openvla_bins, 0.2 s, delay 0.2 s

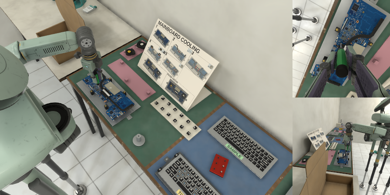R -245 -96 1095, 0 59 81, 39 -74 54, 20. Base. Camera 974, 0 -59 -81

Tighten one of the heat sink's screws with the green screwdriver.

128 128 128 128 181 201 0 128 128 128
